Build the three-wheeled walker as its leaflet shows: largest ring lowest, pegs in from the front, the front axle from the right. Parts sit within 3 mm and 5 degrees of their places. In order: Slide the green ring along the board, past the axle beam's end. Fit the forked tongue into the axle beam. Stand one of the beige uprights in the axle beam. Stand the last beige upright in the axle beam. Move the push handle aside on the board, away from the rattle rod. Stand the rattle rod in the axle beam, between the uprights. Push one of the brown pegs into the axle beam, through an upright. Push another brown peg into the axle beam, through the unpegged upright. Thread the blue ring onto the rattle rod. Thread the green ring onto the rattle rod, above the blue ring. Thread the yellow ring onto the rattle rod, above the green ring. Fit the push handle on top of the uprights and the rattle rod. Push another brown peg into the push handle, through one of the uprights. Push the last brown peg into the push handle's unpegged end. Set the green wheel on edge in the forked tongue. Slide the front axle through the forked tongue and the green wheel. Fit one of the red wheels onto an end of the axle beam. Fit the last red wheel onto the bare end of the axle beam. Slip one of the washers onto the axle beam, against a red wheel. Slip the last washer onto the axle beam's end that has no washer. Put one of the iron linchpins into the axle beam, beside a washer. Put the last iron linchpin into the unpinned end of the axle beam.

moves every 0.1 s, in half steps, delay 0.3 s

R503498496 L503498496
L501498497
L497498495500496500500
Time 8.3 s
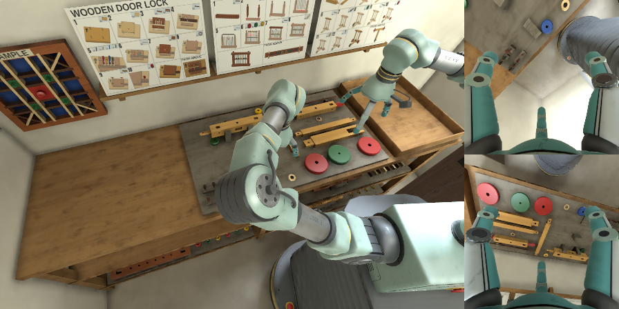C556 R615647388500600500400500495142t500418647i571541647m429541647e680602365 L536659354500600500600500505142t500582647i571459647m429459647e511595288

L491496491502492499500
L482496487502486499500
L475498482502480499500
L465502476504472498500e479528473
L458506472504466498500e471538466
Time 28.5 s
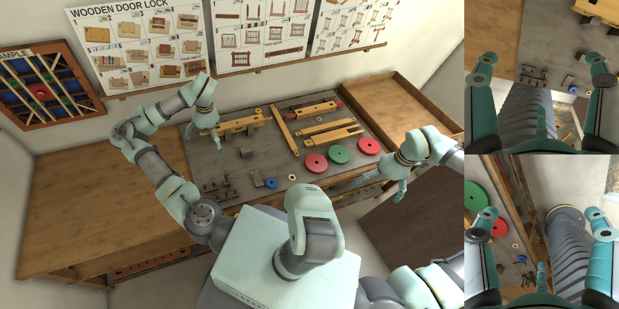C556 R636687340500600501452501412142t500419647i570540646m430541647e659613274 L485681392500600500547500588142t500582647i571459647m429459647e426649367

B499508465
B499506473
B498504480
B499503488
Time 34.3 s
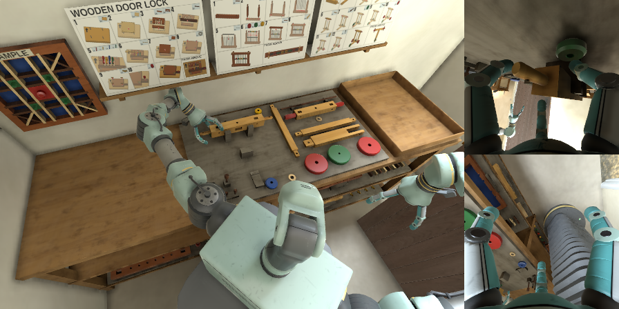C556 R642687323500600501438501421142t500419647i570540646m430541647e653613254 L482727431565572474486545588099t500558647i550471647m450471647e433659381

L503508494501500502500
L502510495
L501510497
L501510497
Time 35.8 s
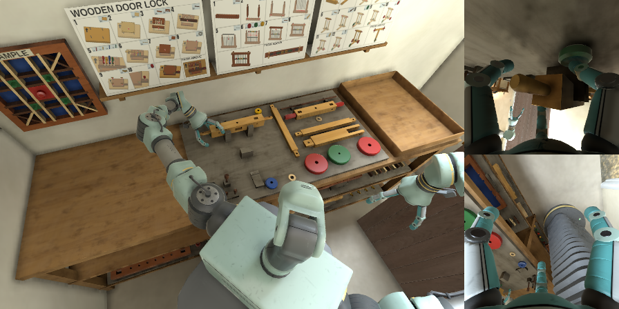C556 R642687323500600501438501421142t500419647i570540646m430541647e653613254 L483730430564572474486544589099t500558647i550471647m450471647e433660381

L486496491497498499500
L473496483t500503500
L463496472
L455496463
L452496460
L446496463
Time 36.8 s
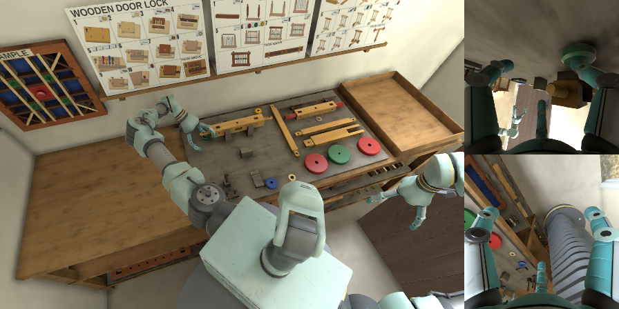C556 R642687323500600501438501421142t500419647i570540646m430541647e653613254 L472729423565572474485545588101t500560647i550471647m450471647e425658374

L447496481
L458496484
L473496487
hold
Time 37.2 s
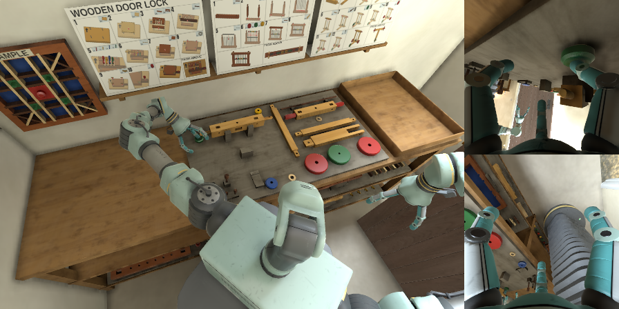C556 R642687323500600501438501421142t500419647i570540646m430541647e653613254 L462730420565572474485545588100t500558647i550471647m450471647e421657370

hold
hold
L501494497
L500484500
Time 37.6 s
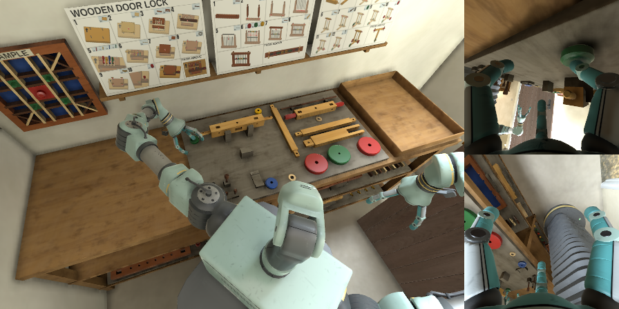C556 R642687323500600501438501421142t500419647i570540646m430541647e653613254 L459730418565572474485545588100t500558647i550471647m450471647e420657369

L499470498
L502460483505502504500
L510458463507504510500
L526468434513508516500
L545476413517508520500
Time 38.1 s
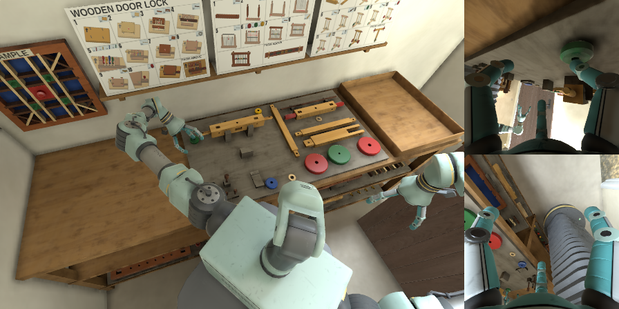C556 R642687323500600501438501421142t500419647i570540646m430541647e653613254 L459727418564572474485545588100t500558647i550471647m450471647e419656368

L570478406519510524500e449484430
L591472411521510527500e466492452
L611464428520510525500
L621454443519508524500
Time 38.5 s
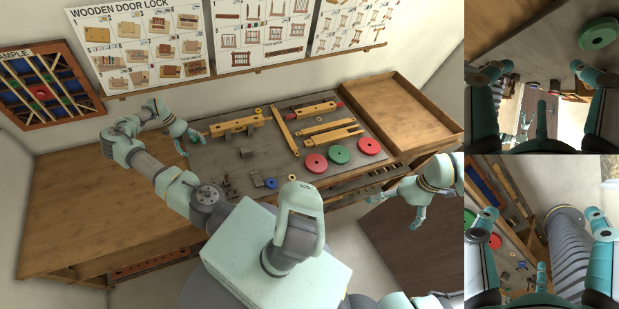C556 R642687323500600501438501421142t500419647i570540646m430541647e653613254 L464723407555580478485536592100t500558647i550471647m450471647e410653356

L625450459517506523500
L629446470516506521500
L629444479513506520500
L629440486512504519500
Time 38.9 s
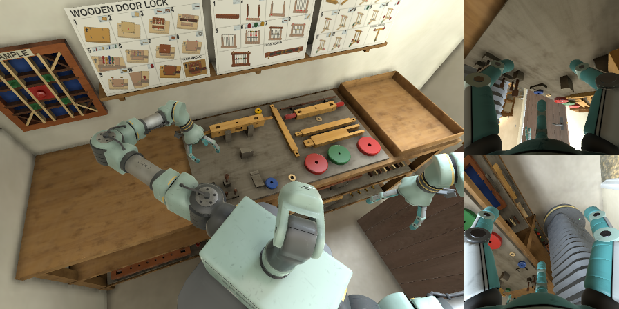C556 R642687323500600501438501421142t500419647i570540646m430541647e653613254 L482717397542589485485523596100t500558647i550471647m450471647e409652355

L630440493512504519500
L630438497510504519500
Re501502502 L629438500509504518500e628486606
L628438503509504518500
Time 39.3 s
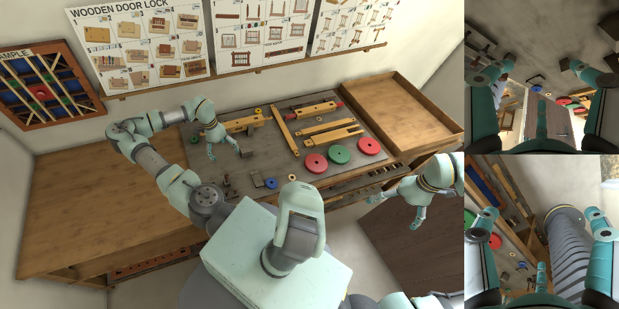C556 R642687323500600501438501421142t500419647i570540646m430541647e653613254 L502709395531595490486515598100t500558647i550471647m450471647e420653369

L628436503509502518500
L628436503509502518500
L627436501509502520500
L625438497507504521500
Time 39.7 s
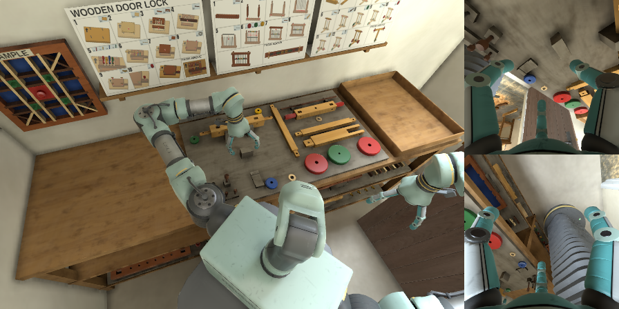C556 R642687323500600501438501421142t500419647i570540646m430541647e653613254 L522699396521598494487509599100t500558647i550471647m450471647e441650386

L617442486507504526500
L603450473507502526500
L573464471505502522500
L541478479
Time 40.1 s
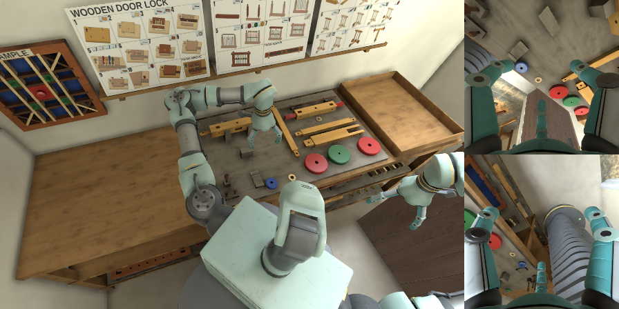C556 R642687323500600501438501421142t500419647i570540646m430541647e653613254 L542690397509600498488503599100t500558647i550471647m450471647e467642395

hold
hold
hold
hold
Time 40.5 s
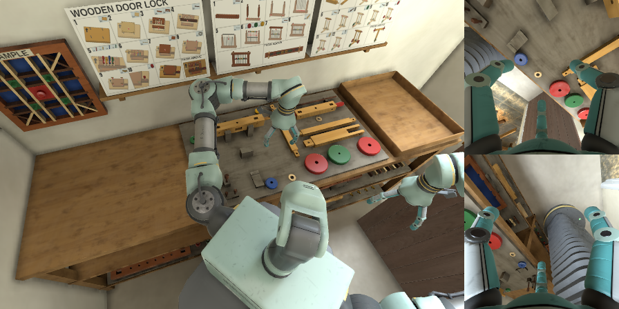C556 R642687323500600501438501421142t500419647i570540646m430541647e653613254 L551686393499600500488500599100t500558647i550471647m450471647e481636396

hold
hold
L500498500
L498498501
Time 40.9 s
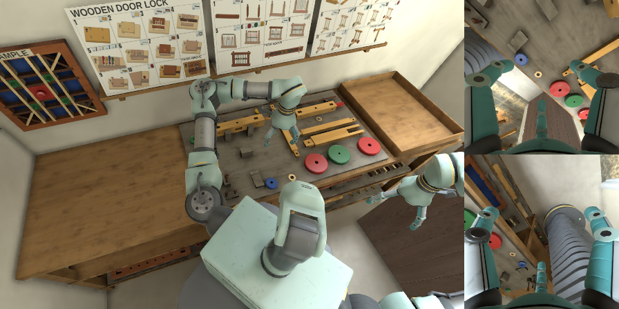C556 R642687323500600501438501421142t500419647i570540646m430541647e653613254 L551686393500600500488500599100t500558647i550471647m450471647e481636396

hold
hold
hold
hold
R499496498 L499496498
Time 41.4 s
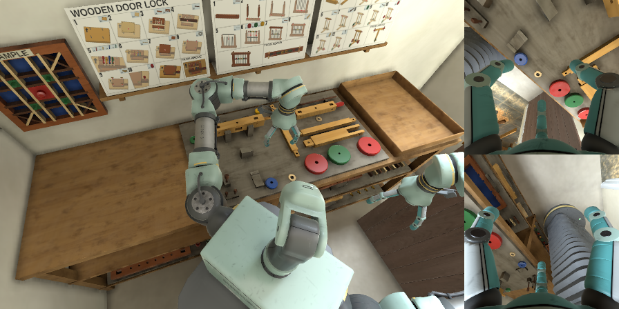C556 R642687323500600501438501421142t500419647i570540646m430541647e653613254 L551686394500600500488500599100t500558647i550471647m450471647e481636396

R499486498e499490507 L499486498e503486501
R499470498e499474507 L499470498e503472501
R499452498e498456505 L498452496e503454501
R498436496e498444505 L498436496e504442500
R498430496e498440505 L498430496e504436500
R498428496e498438505 L499430498e504436500
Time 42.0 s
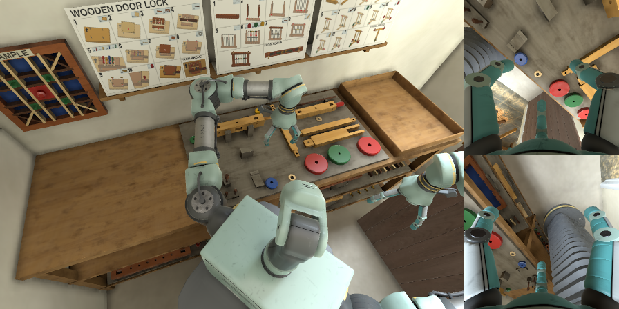C556 R642684323500600501438501421142t500419647i570540646m430541647e653609254 L551683394500600500488500599100t500558647i550471647m450471647e481632396

R499436498e499442507 L499436498e504440500
R499440498e499444507 L499442498e504444500
R497444499e499446507 L499444498e503446501
R497444499e501448506 L499444498e503448501
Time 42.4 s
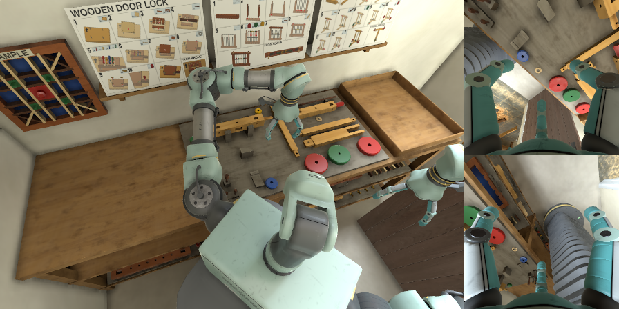C556 R642674323500600501438501421142t500419647i570540646m430541647e653599254 L551672393500600500488500599100t500558647i550471647m450471647e481622396

R497442499e501448506 L499442498e503446501
R498444496e501448506 L498444496e503448501
R498454496e504452507 L498454496e504454503
Re502468508 Le503468505
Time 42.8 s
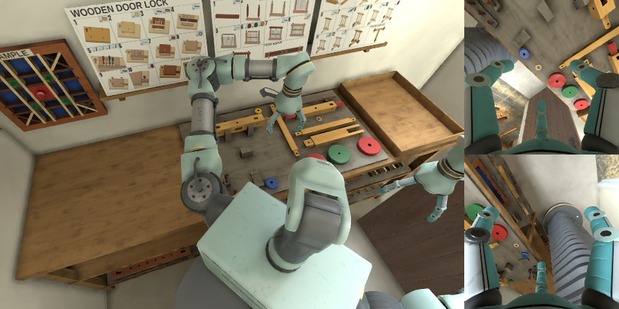C556 R642665323500600501438501421142t500419647i570540646m430541647e653591254 L551664394500600500488500599100t500558647i550471647m450471647e481613396

R499486498 L499486498
hold
hold
hold
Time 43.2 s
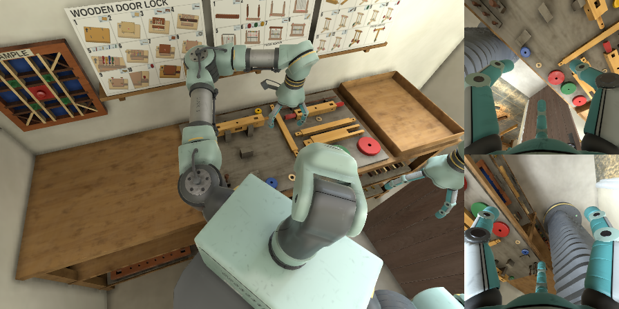C556 R642658323500600501438501421142t500419647i570540646m430541647e653584254 L551657393500600500488500599100t500558647i550471647m450471647e481607396

hold
hold
B500499503
B501497509
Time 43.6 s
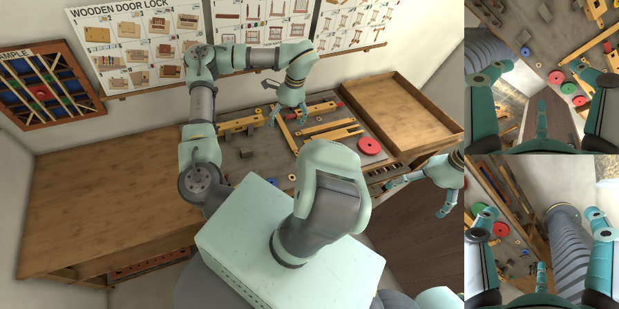C556 R642658323500600501438501421142t500419647i570540646m430541647e653584254 L551657394500600500488500599100t500558647i550471647m450471647e481607396

B502493517
B503490525
B504487532
B505485540
B506482547
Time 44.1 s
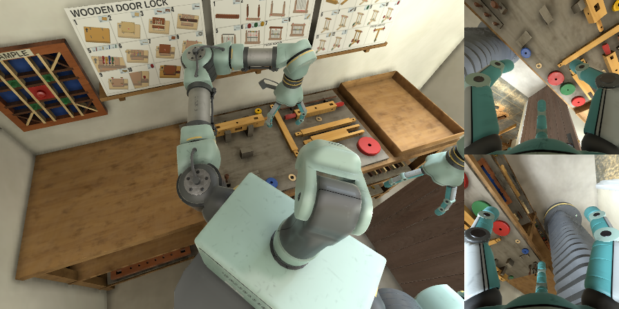C556 R641658326500600501441501419142t500419647i570540646m430541647e656584259 L548657394500600500485500599100t500558647i550471647m450471647e478607393

B507479554
B507477560
B508475565
B509473570
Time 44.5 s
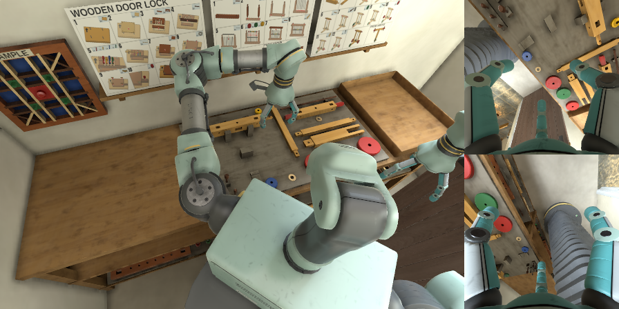C556 R640658338500600501451501413142t500419647i570540646m430541647e663584274 L540657394500600500473500596100t500558647i550471647m450471647e469607384

B510471575
B511470580
B511468583
B512467585
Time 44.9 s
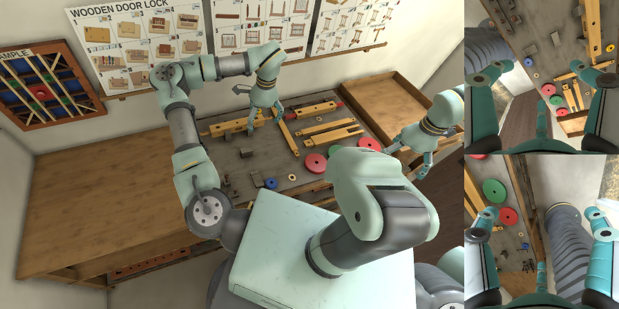C556 R635658355500600501468501405142t500419647i570540646m430541647e670584297 L526657391500600500455500590100t500558647i550471647m450471647e458607367

B512467587
B512467588
B512466589
B512466589
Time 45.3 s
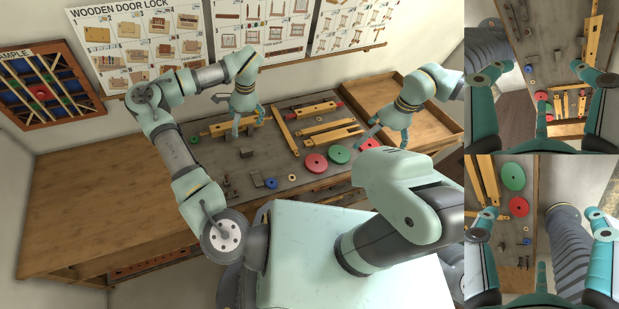C556 R624658375500600501492501400142t500419647i570540646m430541647e671584328 L509657384500600500435500576100t500558647i550471647m450471647e449607345

B512467588
B512468585
B512468583
B511469580
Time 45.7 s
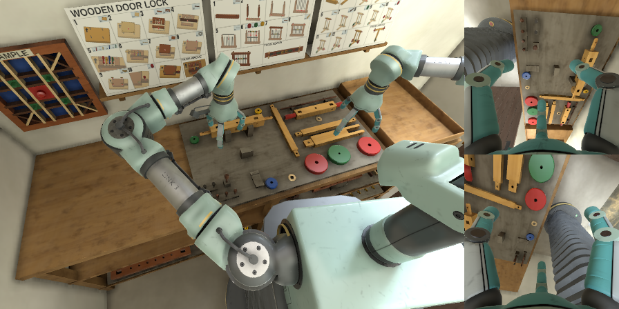C556 R607658393500600500517501402142t500419647i570540646m430541647e665584359 L494657373500600500418500558100t500558647i550471647m450471647e445607319

B510471577
B509473572
B508474567
B508476561
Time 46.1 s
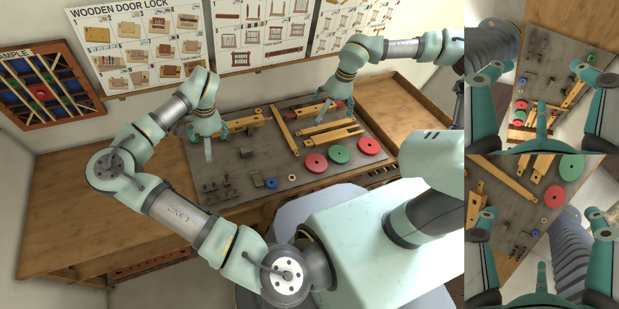C556 R588658406499600500540500408142t500419647i570540646m430541647e652584386 L483657359500600500407500537100t500558647i550471647m450471647e447607296

B507479555
B506481549
B505484542
B504487534
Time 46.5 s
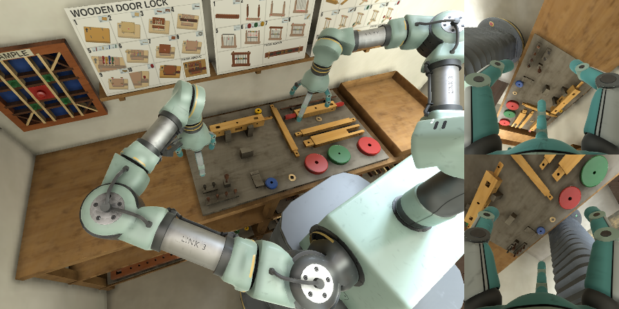C556 R571658412499600500556501417142t500419647i570540646m430541647e639584403 L476657347500600500402500519100t500558647i550471647m450471647e453607279

B503490527
B502492519
B502495511
hold
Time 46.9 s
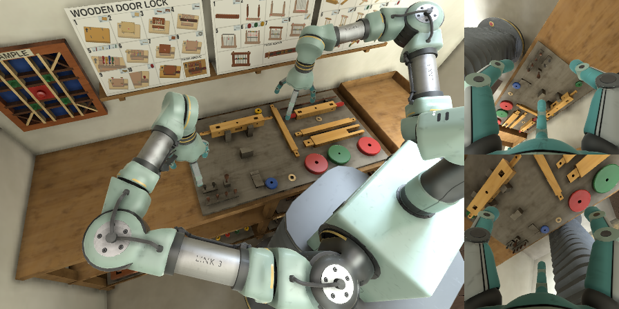C556 R560658414499600500565500424142t500419647i570540646m430541647e629584413 L474657339500600500400500508100t500558647i550471647m450471647e458607269

hold
hold
hold
hold
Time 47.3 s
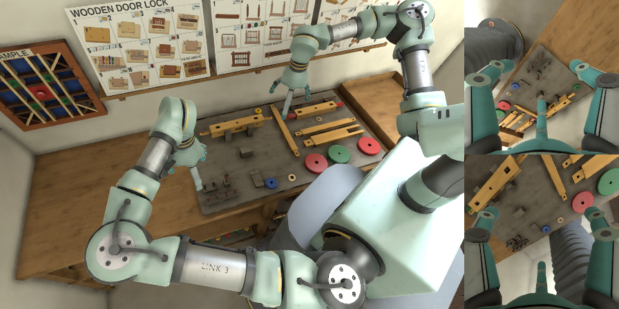C556 R558658415499600500568501426142t500419647i570540646m430541647e627584414 L473657337500600500400500505100t500558647i550471647m450471647e459607268

hold
R505506502498496501500t500503500i497499500m502499500
R510518506495490503500t500511500i490495500m509495500
R518540513489480508500t500512500i489494500m510494500
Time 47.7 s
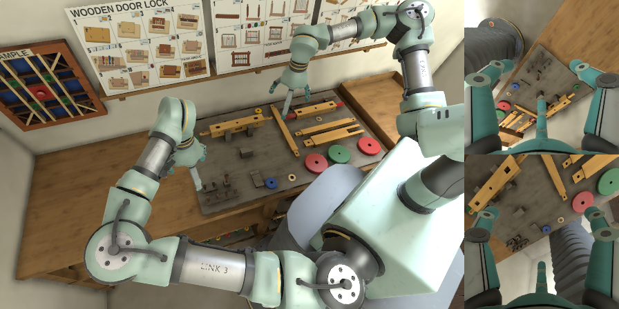C556 R558658414499600500567501426142t500419647i570540646m430541647e628584414 L473657337500600500400500505100t500558647i550471647m450471647e459607268

R526558520483470511500t500510500i490494500m509495500
R534570525481464515500t500506500i490494500m509495500
R539578527481460515500t500504500i490494500m509495500
R542580528482458517500t500505500i491495500m509495500
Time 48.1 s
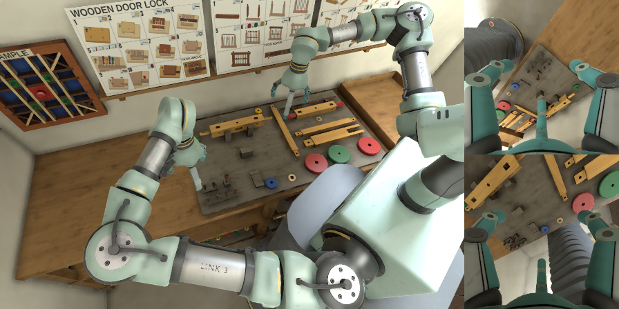C556 R559663416496600495574499432120t500432647i558534647m440535647e631589416 L473657337500600500400500505100t500558647i550471647m450471647e459607268

R544580527484456517500t500506500i496498500m507496500
R544576524485454519500t500508500i498498500m503498500
R544574524487454518500t500501500i498499500
R548570522490454519500t500504500i488493499m511494499
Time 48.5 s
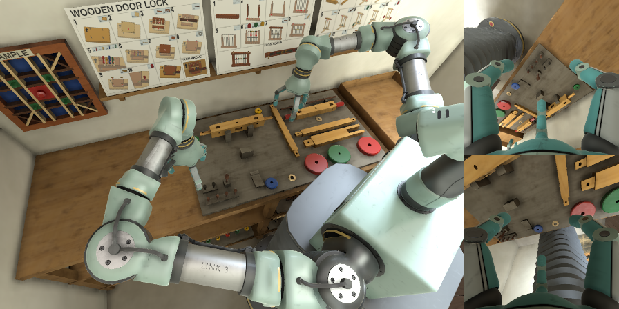C556 R565676420491598483587500451100t500439647i548528647m451529647e639600420 L473657337500600500400500505100t500558647i550471647m450471647e459607268

R548568522492454520500t500500499i499500500m502499500
R552566522493454522500t500505500i497498500m504497500
R551564520495454521500t500502500i505503500m496502500
R553562519498454522500
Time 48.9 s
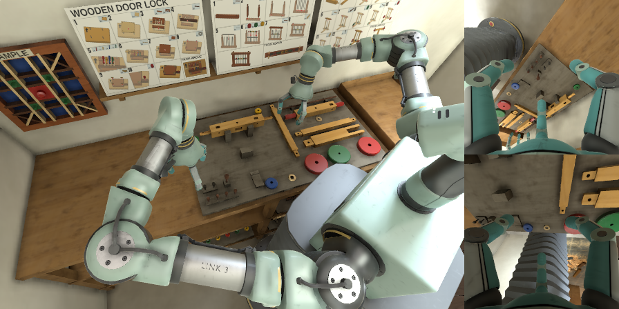C556 R572688424486595473596507475087t500444647i542524646m457525647e645610421 L473657337500600500400500505100t500558647i550471647m450471647e459607268

R552558518500454521500
R554554517501454520500
R556552516504454520500
R556548516506452520500
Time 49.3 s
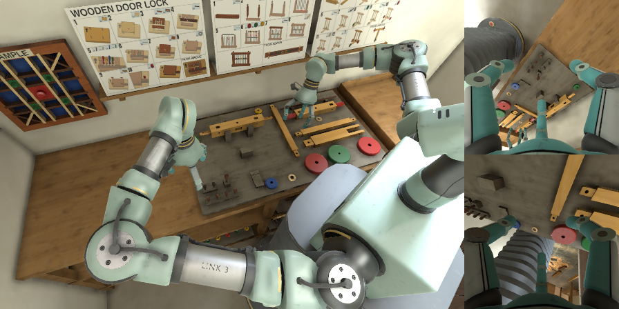C556 R580698428483593467598518499091t500446647i546527646m454527647e651617420 L473657337500600500400500505100t500558647i550471647m450471647e459607268

R557546513508452519500
R557542513509452518500
R557540510509454518500e517516498
R557536513511454517500
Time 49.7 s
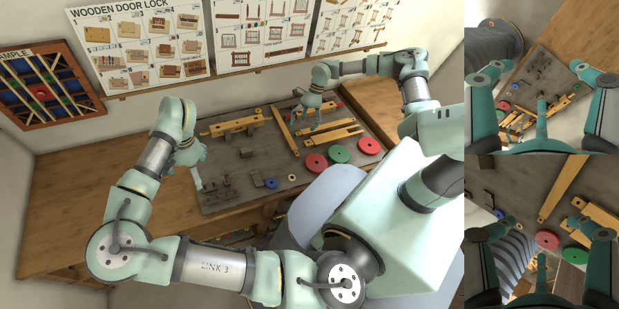C556 R589707431482591464593529525092t500446647i546527646m454527647e655622419 L473657337500600500400500505100t500558647i550471647m450471647e459607268

R557534510513454516500
R557530510515452515500
R557528509515452515500
R555524510515452512500e524520490
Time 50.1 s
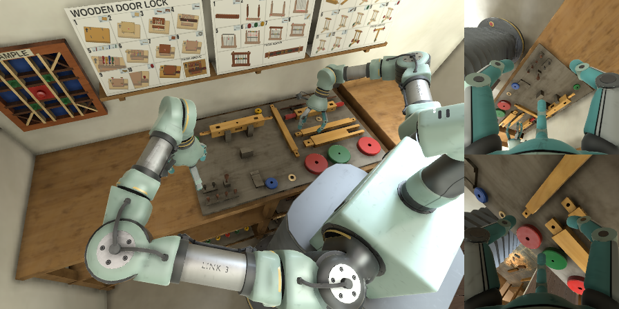C556 R598713433482592464580535549092t500446647i546527646m454527647e659624418 L473657337500600500400500505100t500558647i550471647m450471647e459607268

R554522508515454512500
R554520508516454509500
R553516506518454509500
R553514506520452508500
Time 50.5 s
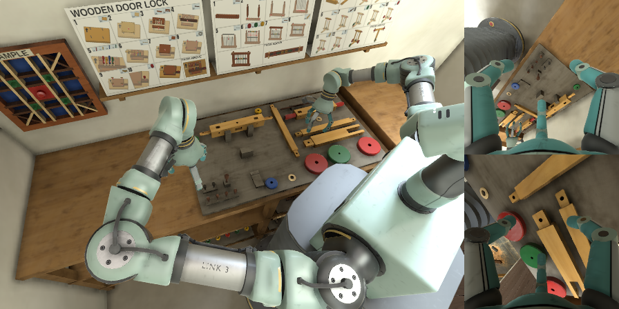C556 R607718435484593467561535571092t500446647i546527646m454527647e664627416 L473657337500600500400500505100t500558647i550471647m450471647e459607268

R552512504519452506500
R552510504521452505500
R550508505520454503500
R550506505520454503500
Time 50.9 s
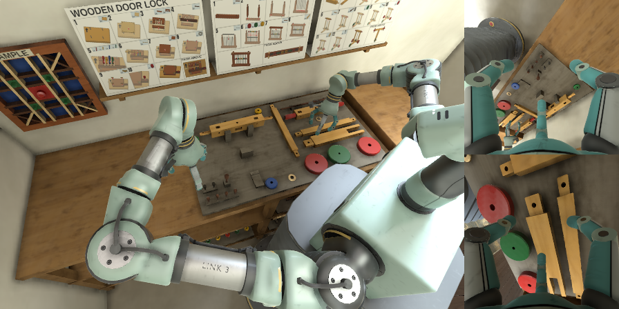C556 R616721436487595473539530587092t500446647i546527646m454527647e670628413 L473657337500600500400500505100t500558647i550471647m450471647e459607268

R549504503521454500500
R549502503520454499500
R547502503521454498500
R547500503520454496500
